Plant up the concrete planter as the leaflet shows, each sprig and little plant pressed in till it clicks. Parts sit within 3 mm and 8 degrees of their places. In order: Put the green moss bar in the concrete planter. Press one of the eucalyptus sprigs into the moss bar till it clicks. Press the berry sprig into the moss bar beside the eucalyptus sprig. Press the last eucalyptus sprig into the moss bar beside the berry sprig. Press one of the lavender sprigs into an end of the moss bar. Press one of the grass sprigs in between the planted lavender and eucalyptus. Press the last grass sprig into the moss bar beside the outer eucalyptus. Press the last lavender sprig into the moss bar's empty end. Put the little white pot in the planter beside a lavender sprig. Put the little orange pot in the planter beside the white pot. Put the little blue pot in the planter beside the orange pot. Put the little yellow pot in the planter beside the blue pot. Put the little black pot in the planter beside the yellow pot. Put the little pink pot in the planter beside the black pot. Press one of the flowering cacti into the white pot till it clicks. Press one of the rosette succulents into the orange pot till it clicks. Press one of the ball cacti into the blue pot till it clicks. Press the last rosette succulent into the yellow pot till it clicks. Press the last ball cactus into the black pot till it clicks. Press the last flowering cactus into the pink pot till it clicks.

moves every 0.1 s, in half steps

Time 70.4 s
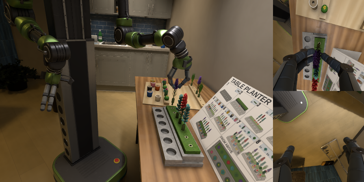C524 R409587395482593469540478411126t500425646i512574647m488574647e363500447 L556569425494600499600506502015t500515645i512482646m488483646e484517489

L500506502
L500510502500500498500
L500512502
L500514502
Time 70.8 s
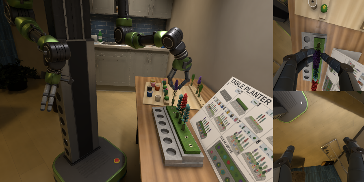C524 R409587395482593469540478411126t500425646i512574647m488574647e363500447 L556570425495600499600505502015t500515645i512482646m488483646e484517489

L500514500500500498500
L500514500
L500514500500500498500
L500514502
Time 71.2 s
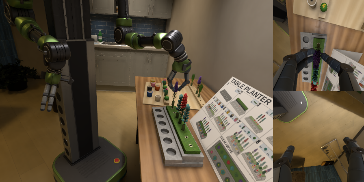C524 R409587395482593469540478411126t500425646i512574647m488574647e363500447 L556573425496600499600504502015t500515645i512482646m488483646e484517489

L498514502
L498514502
L498514500
L500514500
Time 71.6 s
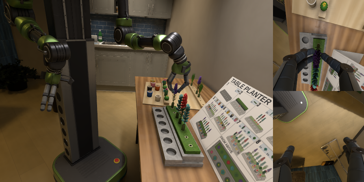C524 R409587395482593469540478411126t500425646i512574647m488574647e363500447 L556575425496600500600504502015t500515645i512482646m488483646e484517490

L500514500
L500514502
L500514502
L500514502
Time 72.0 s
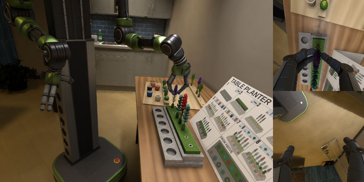C524 R409587395482593469540478411126t500425646i512574647m488574647e363500447 L557577425496600499600504502015t500515645i512483646m488483646e484517489

L498518502
L498522502
L498526504
L500498502
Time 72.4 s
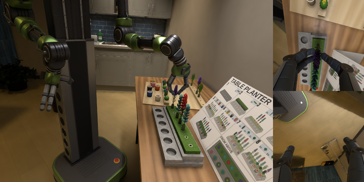C524 R408587395482593469540478411126t500425646i512574647m488574647e363500447 L557578425497600499600503502015t500515645i512483645m488483646e484517489

Lt500478489i500516494m500517494
hold
L500500502500500500500
hold
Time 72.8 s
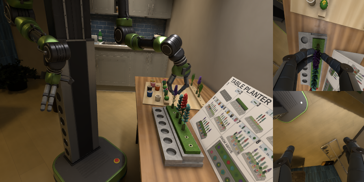C524 R409587394482593469540478411126t500425646i512574647m488574647e363501447 L557577425496600499600504503015t500514644i512482646m488482646e484518489

hold
L498498504t500488495i500510497m500510497
L498494504t500499500i500501500m500501500
L498476502t500501500i500499500m500499500
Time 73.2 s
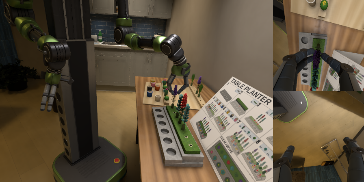C524 R409587395482593469540478411126t500425646i512574647m488574647e363500447 L556577425496600499600504503018t500516645i512481646m488481647e484518490

L500450502t500502500i500498500m500498500
L502416508500498498500t500503499i500497499m500497499
L508396518t500508500i500493500m500494500
L524398546502492498500t500517500i500484500m500485500
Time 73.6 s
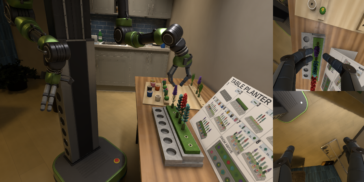C524 R409587395482593469540478411126t500425646i512574647m488574647e363500447 L557564427497600499600503503028t500522645i512476646m488477647e484518490

L542416574502486498500t500516501i500488501m500487500
L556444600502480498500
L564470616502478498500i500497500
L568492624502478498500
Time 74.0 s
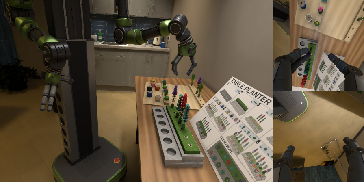C524 R409587395482593469540478411126t500425646i512574647m488574647e363500447 L567555443498600499599502514052t500535645i512466647m488466646e484518492

L570506626502476498500
L570516626502476498500
L570520626502476498500
L570524624502478498500
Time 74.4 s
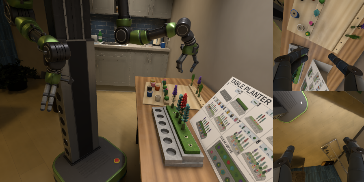C524 R409587395482593469540478411126t500425646i512574647m488574647e363500447 L578557463498600499596502527053t500535645i512465646m488465646e484518493

L570526624502478496500
L570526624502480496500
L570526624502480496500
L570526624502482498500
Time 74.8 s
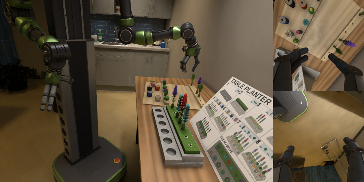C524 R409587395482593469540478411126t500425646i512574647m488574647e363500447 L590562483499600500593501538053t500535645i512465646m488465646e489517493

L570526624502482498500
L572524624502484498500
L572524624500486498500
L570524624500488498500
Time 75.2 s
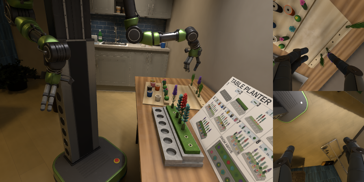C524 R409587395482593469540478411126t500425646i512574647m488574647e363500447 L602566503500600500589501546053t500535645i512465646m488465646e498516495

L570524624502490498500
L568524624502490498500
L568524624502492500500
L568524622502492500500
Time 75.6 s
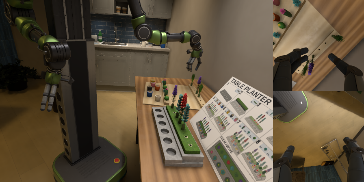C524 R409587395482593469540478411126t500425646i512574647m488574647e363500447 L613571523499600500586501550053t500535645i512465646m488465646e511512500

L564522616
L552518596500496498500
L540512572
L522506544500498498500
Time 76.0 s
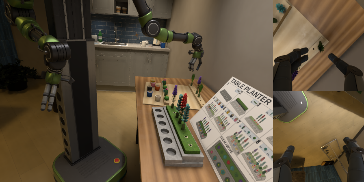C524 R409587395482593469540478411126t500425646i512574647m488574647e363500447 L621574537499600500585501552053t500535645i512465646m488465646e523505507

L510500520
hold
hold
hold
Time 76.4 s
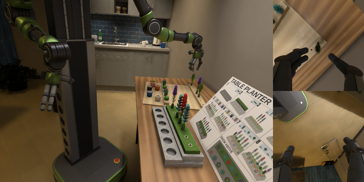C524 R409587395482593469540478411126t500425646i512574647m488574647e363500447 L623574540500600500585500553053t500535645i512465646m488465646e525504509

hold
L498498500
hold
L496496498
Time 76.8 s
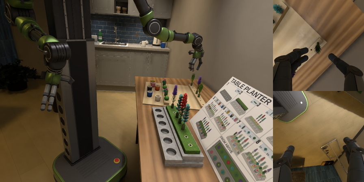C524 R409587395482593469540478411126t500425646i512574647m488574647e363500447 L623574540500600500585500553053t500535645i512465646m488465646e526504509

hold
hold
hold
hold
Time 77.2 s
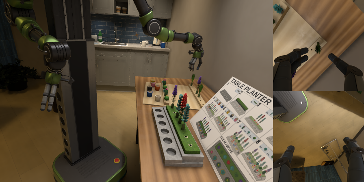C524 R409587395482593469540478411126t500425646i512574647m488574647e363500447 L623574540500600500585500553053t500535645i512465646m488465646e525504508

L498518498t500495500i500505500m500505500
L500538494
L500560494t500495500i500505500m500505500
L498570496t500495500i500505500m500505500
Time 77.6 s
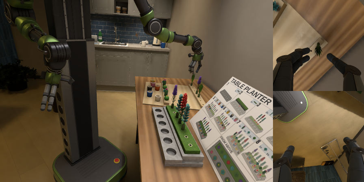C524 R409587395482593469540478411126t500425646i512574647m488574647e363500447 L623579539500600500585500553044t500531646i512469647m488469646e527503509

L498568498t500495500i500505500m500505500
L496558498t500495500i500505500m500505500
L498536500t500495500i500505500m500505500
Lt500495500i500505500m500505500
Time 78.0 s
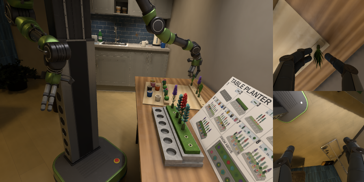C524 R409587395482593469540478411126t500425646i512574647m488574647e363500447 L623590539500600500585500553031t500524646i512476647m488476646e531501510

Lt500495500i500505500m500505500
L496500500t500495500i500505500m500505500
Lt500495500i500505500m500505500
Lt500495500i500505500m500505500
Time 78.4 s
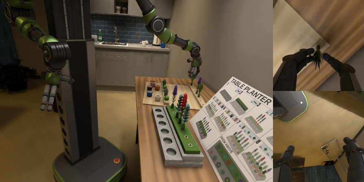C524 R409587395482593469540478411126t500425646i512574647m488574647e363500447 L623590539500600500585500553021t500519646i512481647m488481646e531501510

Lt500495500i500505500m500505500
L498496498t500496498i500503499m500503499
L498488498t500487495i500509497m500509497
L498478498t500479490i500515494m500515494
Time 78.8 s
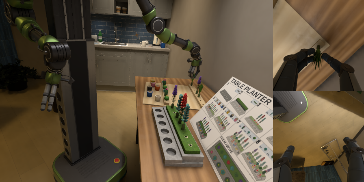C524 R409587395482593469540478411126t500425646i512574647m488574647e363500447 L623589539500600500585500553017t500517645i512482647m488483647e531501510

L498466500t500478489i500518493m500517493
L498458500t500478489i500519492m500519492
L498452500t500479490
L498450500
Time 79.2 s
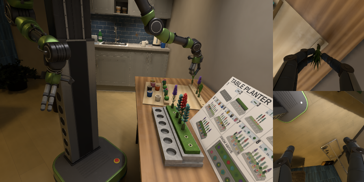C524 R409587395482593469540478411126t500425646i512574647m488574647e363500447 L623583539500600500585500553015t500515644i512483647m488483646e528503509

L496464500
hold
hold
hold
